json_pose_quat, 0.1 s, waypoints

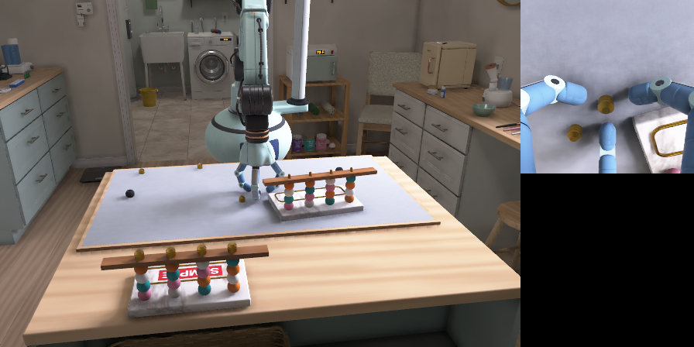R 530 -140 13, 1 0 -100, 81 59 1, 45, tips 0 -30 132, 26 16 133, -26 16 133. Base. Camera 1562 -448 516, -88 27 -38, 30 95 -1
{"arm": {"position": [0.530, -0.140, 0.013], "rotation": [0.005, 0.452, 0.892, 0.003], "gripper": 0.045, "thumb": [0.000, -0.030, 0.132], "index": [0.026, 0.016, 0.133], "middle": [-0.026, 0.016, 0.133]}, "base": [0.000, 0.000, 0.000]}

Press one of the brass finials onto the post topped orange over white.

{"arm": {"gripper": 0.037, "thumb": [0.000, -0.024, 0.133], "index": [0.022, 0.013, 0.133], "middle": [-0.021, 0.013, 0.133]}}
